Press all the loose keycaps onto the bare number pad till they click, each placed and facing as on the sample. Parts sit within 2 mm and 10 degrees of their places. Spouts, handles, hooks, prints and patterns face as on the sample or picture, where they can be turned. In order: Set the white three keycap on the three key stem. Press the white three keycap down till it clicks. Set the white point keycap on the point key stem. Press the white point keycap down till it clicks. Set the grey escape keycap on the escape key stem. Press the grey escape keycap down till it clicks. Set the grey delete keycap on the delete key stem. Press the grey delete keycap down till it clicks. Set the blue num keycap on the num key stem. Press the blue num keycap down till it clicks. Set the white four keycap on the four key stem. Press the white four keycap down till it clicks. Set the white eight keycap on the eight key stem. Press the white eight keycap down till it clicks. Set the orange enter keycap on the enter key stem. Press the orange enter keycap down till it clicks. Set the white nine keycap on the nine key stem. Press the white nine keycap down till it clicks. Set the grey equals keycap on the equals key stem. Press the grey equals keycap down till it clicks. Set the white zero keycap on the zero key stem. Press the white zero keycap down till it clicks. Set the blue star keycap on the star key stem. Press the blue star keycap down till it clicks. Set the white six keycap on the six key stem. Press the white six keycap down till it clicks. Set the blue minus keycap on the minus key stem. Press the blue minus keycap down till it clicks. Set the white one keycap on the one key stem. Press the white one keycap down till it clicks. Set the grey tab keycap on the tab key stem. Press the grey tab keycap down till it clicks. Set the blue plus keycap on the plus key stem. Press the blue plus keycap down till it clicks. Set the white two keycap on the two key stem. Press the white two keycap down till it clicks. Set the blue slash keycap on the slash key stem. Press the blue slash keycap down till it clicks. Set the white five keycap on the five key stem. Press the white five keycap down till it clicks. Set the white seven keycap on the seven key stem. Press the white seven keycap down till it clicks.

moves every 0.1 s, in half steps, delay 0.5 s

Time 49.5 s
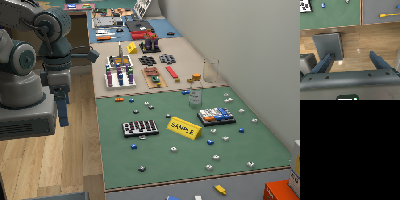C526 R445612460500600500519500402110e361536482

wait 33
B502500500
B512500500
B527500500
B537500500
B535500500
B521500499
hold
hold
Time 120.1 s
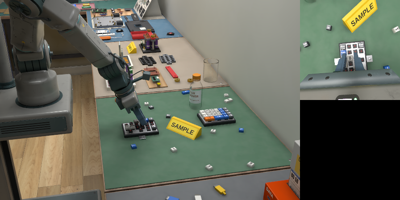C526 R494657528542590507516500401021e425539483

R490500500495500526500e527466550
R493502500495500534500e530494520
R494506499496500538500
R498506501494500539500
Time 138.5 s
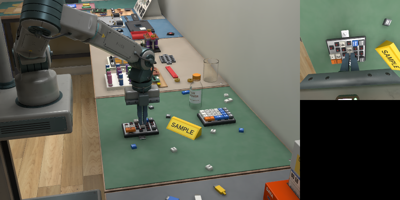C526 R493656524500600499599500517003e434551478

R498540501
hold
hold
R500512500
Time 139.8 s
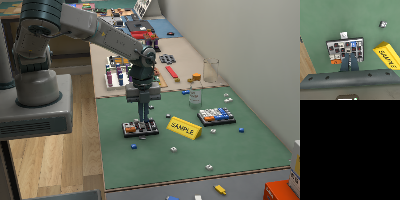C526 R494653526500600500599500515012e435550478

R531530535500512500500
R515522517500506500500
R505510504
hold
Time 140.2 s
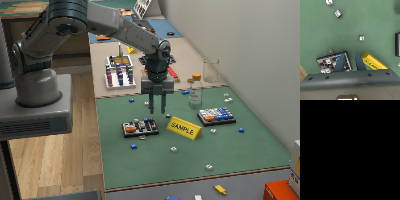C526 R506653538500600500600500500027e451552487

R500500500
hold
R500502500
R502508499
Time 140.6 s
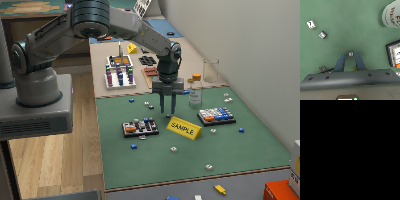C526 R515659548500600500599500487027e461557494

R500516497
R500516497
R499512498
R500506500
R500502500500500500484
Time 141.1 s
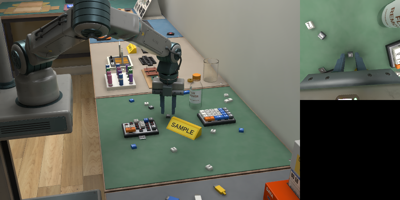C526 R516659549500600500599500486027e462557494

hold
hold
hold
R500498500500500500494
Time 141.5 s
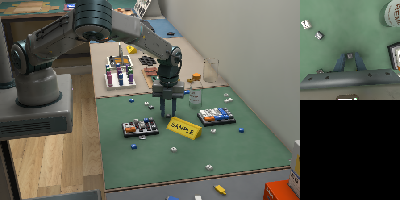C526 R516662548500600500599500486027e463559494

R500490500e495488504
R500480500500502500500
R499468498500508500500
R498464494500516500500
R496468491500530500500
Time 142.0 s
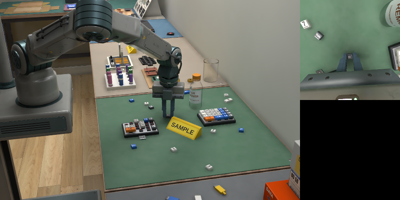C526 R516662548500600500599500486016e463559494

R492478489500546500500
R489486481500564500500
R486494478500576500500
R486498478500580500500
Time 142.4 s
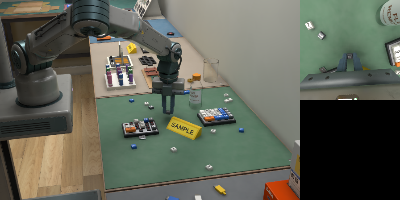C526 R516657548500600500598500482016e461556494

R486500478500580500500
R483500477500580500500
R485500476500580500500e484466522
R486498478500582500500
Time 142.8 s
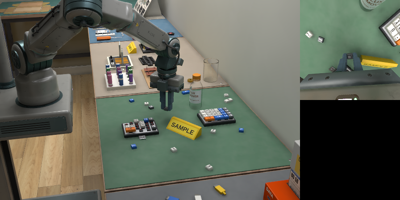C526 R514653545500600500585500447016e457550495

R486498478498582501500
R486500478498580501500
R486500478500580500500e486484508
R486500478500580500500e483488500
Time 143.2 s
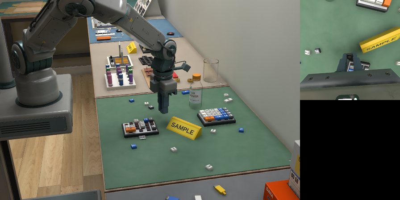C526 R510653540500600500540500408016e453544497

R485500476500582500500e484492495
R486500478500582500500e485492493
R486500478500580500500e483496487
R486500478500578500500e485494493
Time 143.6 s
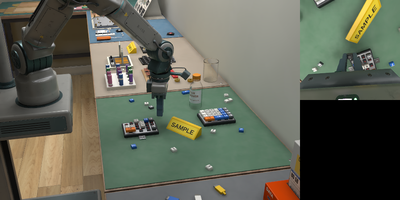C526 R508653535500600500481500402016e450537502

R486500481500574500500e484498489
R488506484500562500500e491500492
R491512487500546500500e497506492
R496510491498528501500e500508490
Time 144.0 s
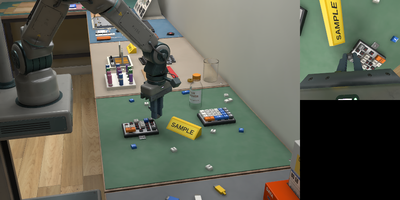C526 R505653531500600500434500425016e446535502

R498506497500516500500e501510487
R499504498
hold
hold
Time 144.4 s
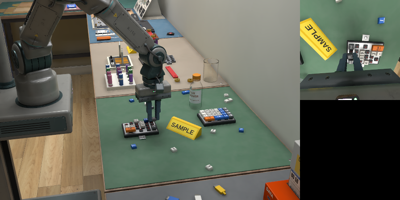C526 R502654526500600500404500472016e444535500

hold
R502506499
R502510499
R500512500
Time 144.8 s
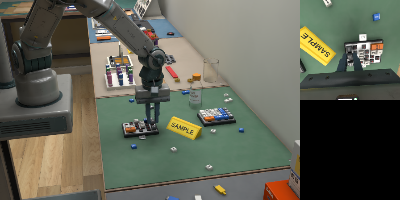C526 R501655525500600500401500483016e443536498

R500510500
hold
hold
R500504500500498500510
R500504500500498500505
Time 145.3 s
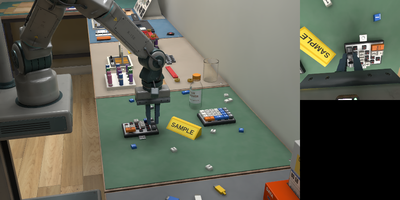C526 R501656525500600500402500483016e444537497

hold
hold
hold
hold
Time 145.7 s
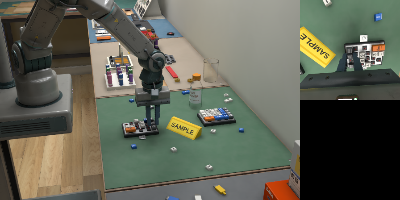C526 R502657525500600500402500483016e445537497

R500492500
R500486500
R500486500
R500490500500500500486
hold
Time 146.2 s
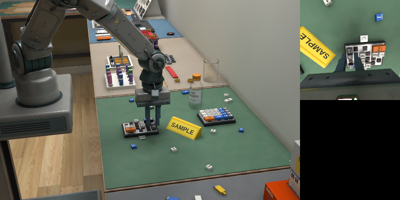C526 R502658525500600500402500482021e445537497

hold
hold
R500502500
R500510500
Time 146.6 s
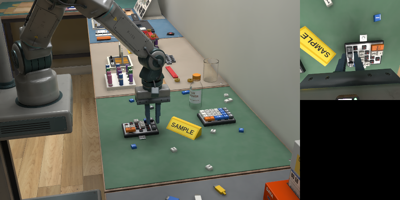C526 R502655525500600500402500482021e444536497

R500518500
R500526500
R498536501e519524489
R498538501e517528485
hold
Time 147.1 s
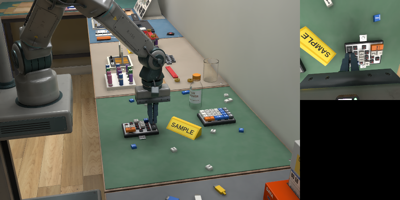C526 R502655525500600500402500482004e443536497

hold
hold
R500510500
R501486502
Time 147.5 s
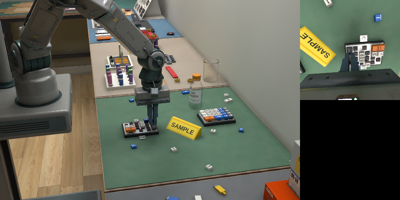C526 R502657525501600499402501482004e445537497

R508478507501494502500
R518480514500486500523
R542492524500474500500
R565496534500460500500
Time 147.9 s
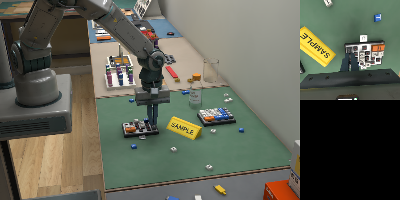C526 R502657525501600499402501482004e444538496

R588498539500444500500
R608500542500434500500
R617502541500430500500
R616502539500430500500
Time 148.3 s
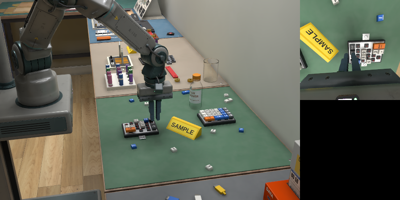C526 R504653527500600500403500475024e444537496

R614500540499430498500
R616500543500430497500
R614500550502430499500
R607500558499430498500
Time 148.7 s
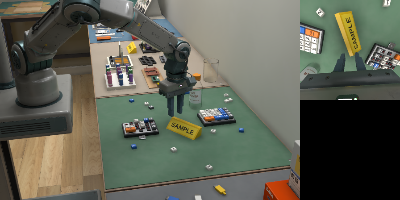C526 R524653535500600500422500437027e456548496

R599500571499430498500
R590500585499430498500
R574500594499430498500
R558500599500434497500
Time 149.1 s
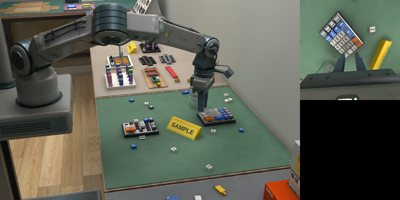C526 R549653545500600501463500407027e473565503

R538514586500446497500
R524530569499458498500
R512530543499474498500
R507520522500488497500e504526519
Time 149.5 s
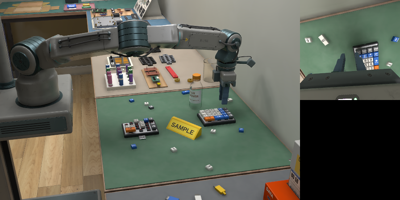C526 R569653560499600500514500401027e487581523

R504508505502496499500e501518502
hold
hold
hold
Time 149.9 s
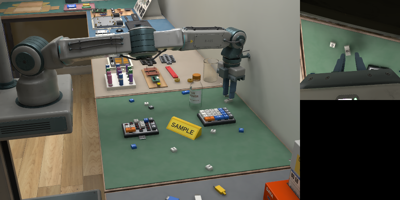C526 R575656576499600500547500412027e493592546

R500510500
R500518497
R500518497
R499510498
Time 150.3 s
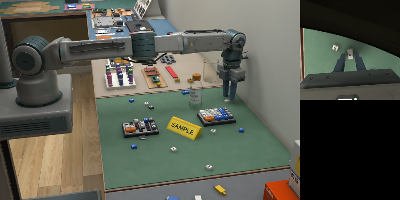C526 R576659579500600500552500414027e494595548

R499506498e499494498
R500502500499500498484
R500500500
R500500500500500500500
